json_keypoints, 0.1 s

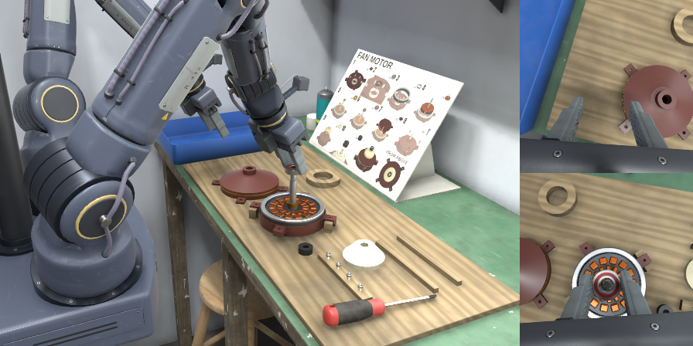R 490 3 142, 46 12 -88, 27 -96 0, 33. L 435 294 135, 47 7 -88, 15 -99 0, 54. Base. Camera 9 -875 568, 38 83 -41, 91 -42 0
{"right": {"points": [434.6, -12.2, 247.5, 482.7, 28.1, 141.8, 496.8, -22.9, 142.0]}, "left": {"points": [379.1, 285.7, 240.7, 440.6, 257.4, 135.0, 429.6, 330.7, 134.9]}, "base": [0.0, 0.0, 0.000]}

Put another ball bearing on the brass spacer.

{"right": {"points": [434.4, -14.1, 234.5, 487.2, 11.2, 129.2, 492.6, -8.6, 129.2]}, "left": {"points": [379.2, 285.6, 240.7, 440.7, 257.4, 134.9, 429.7, 330.7, 134.9]}, "base": [0.1, 0.0, 0.000]}
